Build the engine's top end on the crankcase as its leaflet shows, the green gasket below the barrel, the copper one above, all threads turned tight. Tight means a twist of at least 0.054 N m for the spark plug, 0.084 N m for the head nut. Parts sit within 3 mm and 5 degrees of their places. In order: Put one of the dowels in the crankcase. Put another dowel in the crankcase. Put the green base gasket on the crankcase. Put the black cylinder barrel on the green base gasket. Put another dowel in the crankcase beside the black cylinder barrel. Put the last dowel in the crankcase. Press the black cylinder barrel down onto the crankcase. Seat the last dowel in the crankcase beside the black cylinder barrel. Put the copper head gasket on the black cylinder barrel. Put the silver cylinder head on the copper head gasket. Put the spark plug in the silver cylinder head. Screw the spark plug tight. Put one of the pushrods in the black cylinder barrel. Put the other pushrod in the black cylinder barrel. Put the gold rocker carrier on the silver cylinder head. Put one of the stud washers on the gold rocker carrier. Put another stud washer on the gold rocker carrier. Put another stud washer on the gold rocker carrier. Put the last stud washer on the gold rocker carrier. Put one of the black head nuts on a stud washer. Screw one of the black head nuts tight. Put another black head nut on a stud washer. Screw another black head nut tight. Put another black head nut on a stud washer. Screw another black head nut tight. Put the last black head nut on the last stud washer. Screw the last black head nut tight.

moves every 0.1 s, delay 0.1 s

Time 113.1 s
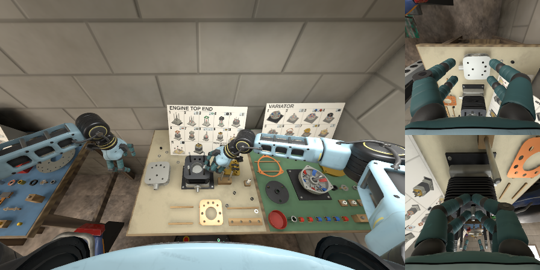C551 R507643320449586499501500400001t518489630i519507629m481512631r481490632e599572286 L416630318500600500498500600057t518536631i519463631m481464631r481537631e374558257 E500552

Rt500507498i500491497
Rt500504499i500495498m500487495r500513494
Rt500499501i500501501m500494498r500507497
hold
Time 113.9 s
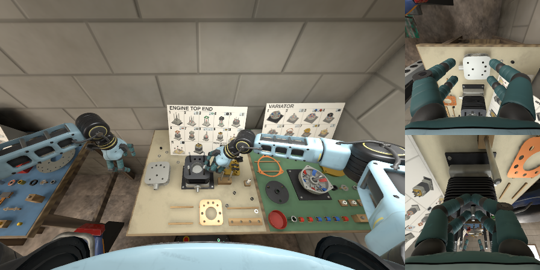C551 R507643320449586499501500400000t518491630i519505629m481512632r481490632e599572286 L416629318500600500498500600057t518536631i519463631m481464631r481537631e374558257 E500552

R500504499t500505498i500493497m500487494r500513494
R501505499t500499500i500501500m500494497r500507497
R502505498t500499500i500501500m500493497r500508497
R503506498
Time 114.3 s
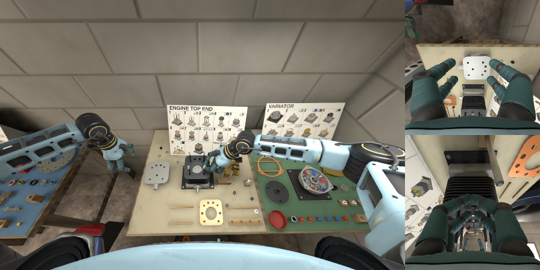C551 R506644320447585499502500400000t518492630i519503628m481511631r481491632e599573286 L416629318500600500498500600057t518536631i519463631m481464631r481537631e374558257 E500552

R503505499t500504498i500495498m500488495r500512495
Rt500506497i500492496m500486494r500514493
Rm500490496r500510495
Rt500496502i500506503m500501502r500499502
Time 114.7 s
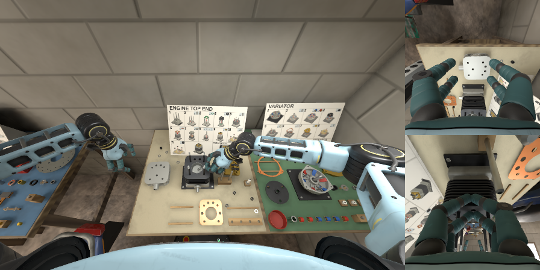C551 R507646320447585499501499400000t518492629i519504628m481507630r481495630e599573286 L416630318500600500498500600057t518536631i519463631m481464631r481537631e374558257 E500552

Rt500498502i500504503m500499501r500500501
Rm500498501r500500501
Rt500492501i500512501m500509500r500488500 L505498500t500502500i500499500m500498500r500501500
Ri500510500 L515496501
